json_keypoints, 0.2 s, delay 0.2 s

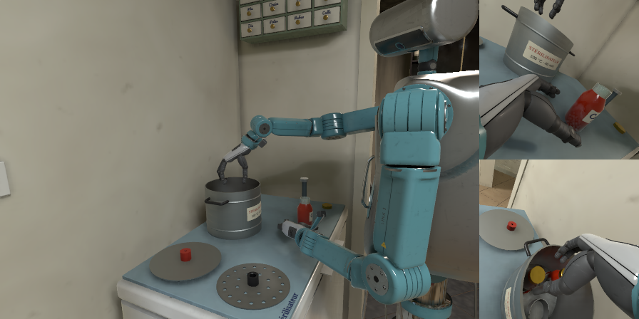R 609 18 223, 1 0 -100, 83 55 0, 54, tips 16 12 125, 24 82 126, 6 81 125. L 391 -82 56, 10 -96 -27, -99 -10 0, 95, tips 15 8 124, 21 -101 126, 4 -102 125. Base. Camera -12 837 504, 57 -80 -19, -81 -58 -4
{"right": {"points": [607.8, 18.0, 343.5, 577.5, -2.7, 223.3, 639.5, 38.3, 223.6], "thumb": [15.6, 12.0, 124.6], "index": [24.1, 81.6, 125.5], "middle": [6.2, 80.9, 125.1]}, "left": {"points": [379.3, 33.2, 89.4, 334.2, -87.5, 56.4, 448.2, -75.7, 56.4], "thumb": [15.0, 8.3, 124.2], "index": [21.2, -101.0, 125.8], "middle": [4.2, -101.6, 125.2]}, "base": [0.0, 0.0, 0.000]}

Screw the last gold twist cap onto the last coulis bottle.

{"right": {"points": [567.4, -72.2, 372.2, 545.8, -102.4, 252.1, 590.2, -42.5, 252.2], "thumb": [15.7, 11.4, 124.6], "index": [24.0, 81.9, 125.5], "middle": [6.1, 81.0, 125.0]}, "left": {"points": [382.0, 28.4, 92.8, 335.5, -91.9, 59.8, 450.3, -81.0, 59.8], "thumb": [15.1, 8.3, 124.3], "index": [21.3, -102.3, 125.7], "middle": [4.3, -101.9, 125.2]}, "base": [0.1, 0.0, 0.000]}
